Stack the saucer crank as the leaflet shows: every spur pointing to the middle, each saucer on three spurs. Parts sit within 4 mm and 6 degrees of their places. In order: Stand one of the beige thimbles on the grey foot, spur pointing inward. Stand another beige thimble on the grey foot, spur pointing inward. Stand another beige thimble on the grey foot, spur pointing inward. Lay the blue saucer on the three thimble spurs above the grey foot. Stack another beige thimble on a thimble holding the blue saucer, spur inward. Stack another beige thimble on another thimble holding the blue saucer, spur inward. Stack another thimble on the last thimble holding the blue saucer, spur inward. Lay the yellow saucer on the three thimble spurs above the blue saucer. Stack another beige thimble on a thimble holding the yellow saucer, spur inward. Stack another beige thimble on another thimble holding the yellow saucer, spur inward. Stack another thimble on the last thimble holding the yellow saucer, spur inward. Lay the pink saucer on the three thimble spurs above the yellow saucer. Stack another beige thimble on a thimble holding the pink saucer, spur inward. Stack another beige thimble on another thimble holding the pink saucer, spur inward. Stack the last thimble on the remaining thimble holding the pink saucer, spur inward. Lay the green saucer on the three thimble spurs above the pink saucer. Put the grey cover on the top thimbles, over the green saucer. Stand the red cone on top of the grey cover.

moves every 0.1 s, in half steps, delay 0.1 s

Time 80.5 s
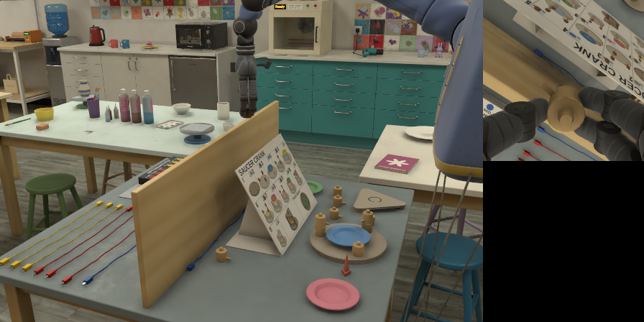C520 R507599641499600501521501402023t500476676i515523678m485520678e583481713

R596524408499476498500e487504485
R594534408499476496500e480514483
R591546411499478496500e472522480
R588552414499478498500e467528475
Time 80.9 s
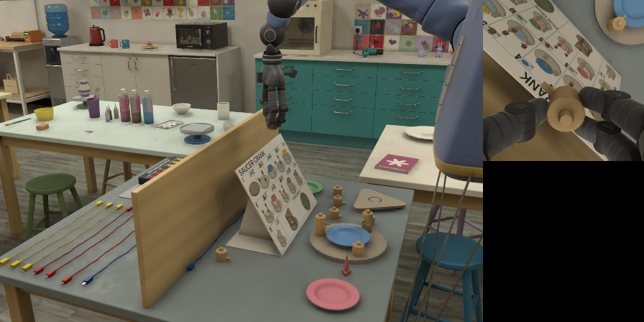C520 R527606622499600501537501407023t500476676i515523678m485520678e579482708

R588560416497478499500e462532468
R585564420497480499500e460534462
R582568423499480498500
R579574426499480498500
